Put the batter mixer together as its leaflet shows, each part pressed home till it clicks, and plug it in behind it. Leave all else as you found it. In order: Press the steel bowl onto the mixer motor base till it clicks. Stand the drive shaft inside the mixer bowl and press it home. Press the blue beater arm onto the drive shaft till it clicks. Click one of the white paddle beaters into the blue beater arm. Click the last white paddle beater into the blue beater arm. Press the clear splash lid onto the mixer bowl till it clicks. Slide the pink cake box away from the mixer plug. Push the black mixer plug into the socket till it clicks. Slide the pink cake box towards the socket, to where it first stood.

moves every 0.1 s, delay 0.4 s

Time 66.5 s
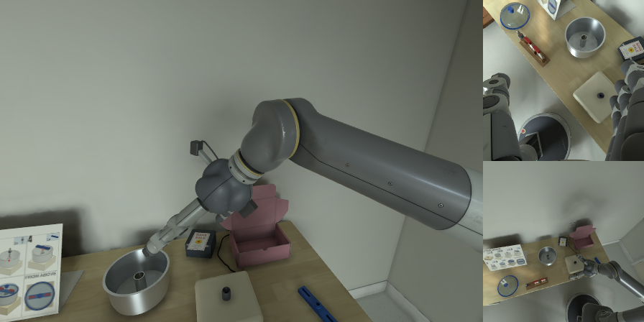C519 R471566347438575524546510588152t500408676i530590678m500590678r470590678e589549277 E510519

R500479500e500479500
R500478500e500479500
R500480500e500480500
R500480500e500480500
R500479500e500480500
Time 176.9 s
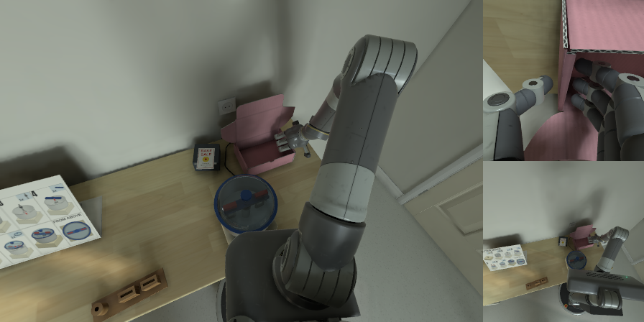C557 R553709416475586545409495460027t500473675i530524678m500523678r470523678e561562342 E496557

Rt500504500i500496500m500495500r500495500
Ri500496500m500495500r500495500
Rt500504500i500496500m500495500r500495500
Ri500496500m500495500r500495500
R501500499t500504501i500496500m500495500r500495500
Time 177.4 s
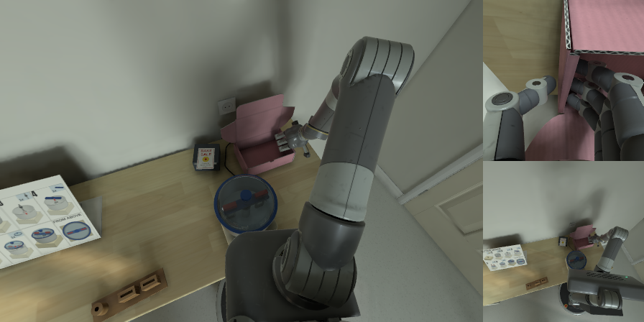C557 R553710417475586545409495459016t500478675i530518678m500516678r470516678e561562342 E496557

R503500496t500499501i500495501m500500499r500500499
R507500492t500499500i500495500m500501499r500501499
R509501490t500503499i500500499m500497499r500497499
R508500492t500507497i500499498m500495499r500496499
R504500496t500510497i500497498m500494499r500494499
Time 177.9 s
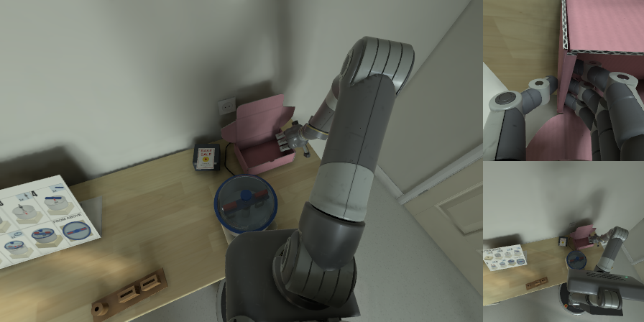C557 R553710417475586545409495459007t500481676i530512678m500511679r470511679e561562342 E496557

Ri500495498
hold
hold
Rt500506498i500497499m500496499r500497499
Rt500502500i500499500m500499500r500499500
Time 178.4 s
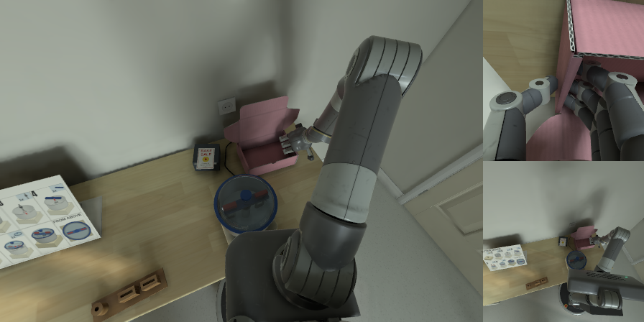C557 R556710413475586545409495459006t500481676i530512678m500510678r470509678e563561341 E496557

R500500499t500499500i500501500m500501500r500501500
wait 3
R501500499
R507500496t500501500
R514500491m500499500
R519500488i500499500
R521500486t500502499
R522500486
R522500486i500497499m500499499
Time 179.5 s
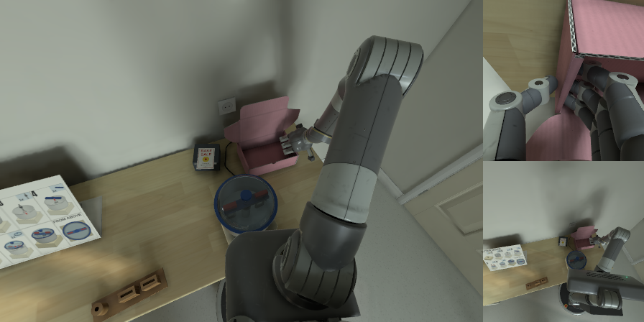C557 R557710412475586545409495459008t500480676i530513678m500511679r470510678e564561340 E496557

R519500488
R515500490
R509500494i500496498m500499499
Rt500503499
Ri500495498
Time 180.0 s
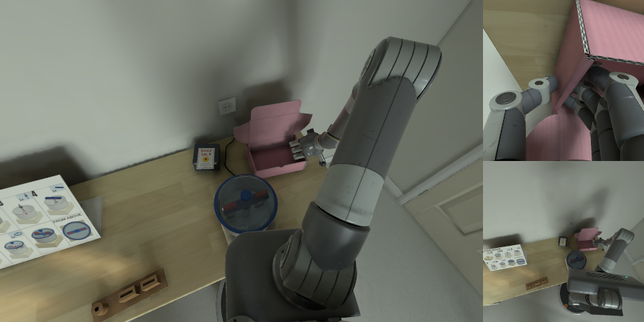C557 R569710405475586545409495459008t500480676i530514679m500511679r470510678e569560337 E496557

Rm500499500
R500500499i500495498
R506500493500499500500
R513500487500498500500i500495498
R519500481500497500500t500504499
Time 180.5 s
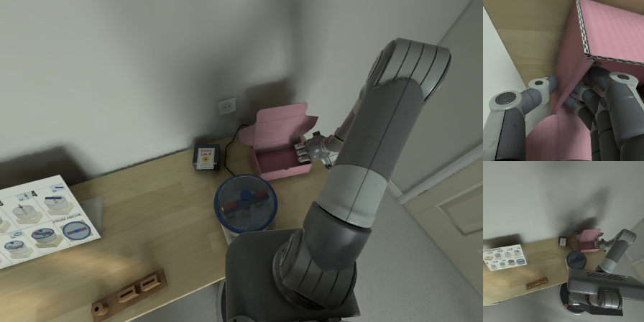C557 R573710402475586545409495459008t500480676i530514678m500511678r470510678e571560336 E496557

R521500478500497500500i500495498
R522500477500497500500
R522500478500496500500
R522500478500496500500i500496499m500498500
R522500478500496500500
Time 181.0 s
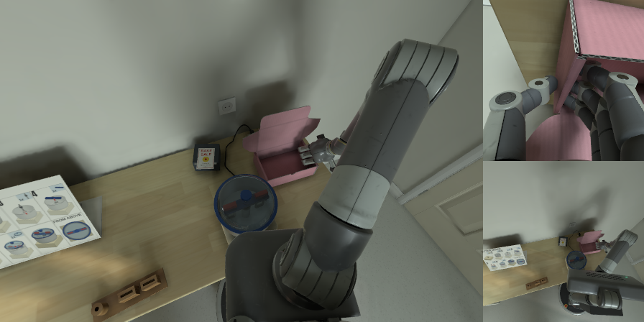C557 R578710397474586544410495457007t500480676i530512678m500510678r470510678e574559334 E496557

R522500477500496500500
R521500478500497500500
R518500481500497500500
R514500485
R508500492499499500500i500497499
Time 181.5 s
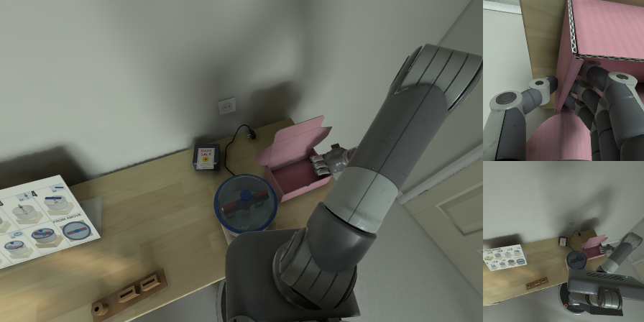C557 R591710383471585543413495451007t500480676i530512678m500510679r470510678e582560329 E496557

hold
hold
hold
R504500493
R508500486
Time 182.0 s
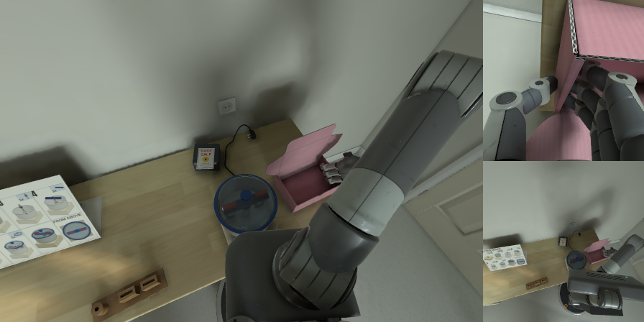C557 R598710375469585542415494448007t500480676i530512678m500510679r470510678e585560327 E496557

R513500479500502500500t500504498m500499499
R515500475i500497498
R516500474501502500500
R516500474500502500500
R516500474500502500500
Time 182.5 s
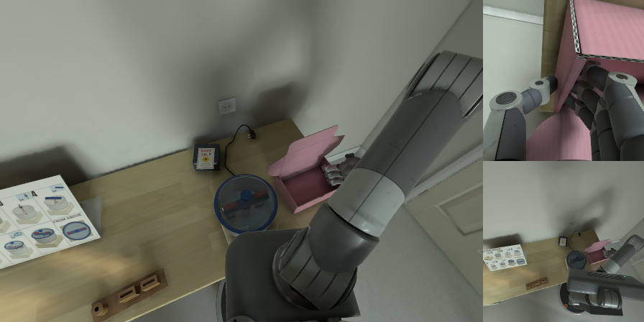C557 R600710372469586541415494448007t500480676i530512678m500510679r470510678e587560326 E496557

R515500475500502500500
R513500479t500504499i500495499
R510500485500501499500
R504500493i500494498
hold
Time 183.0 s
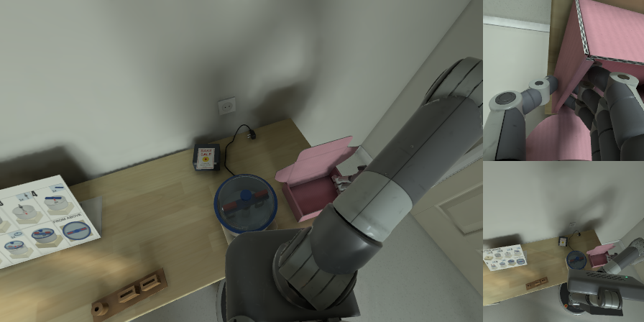C557 R609710358471585543413494452007t500480676i530514678m500510678r470510678e592559320 E496557

R500500500i500494498
Ri500494498
hold
Ri500494498
Ri500494498
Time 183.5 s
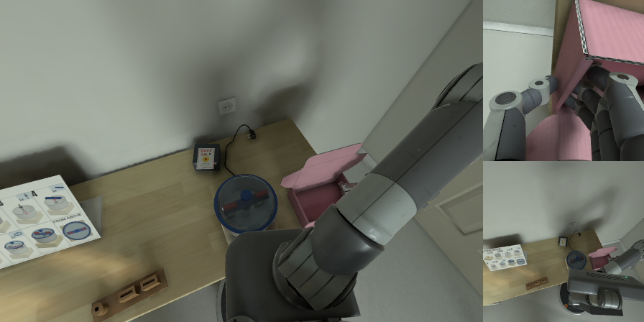C557 R613710352472586544412495454007t500480676i530513678m500510678r470510678e595559317 E496557

hold
Rt500505499
hold
hold
hold
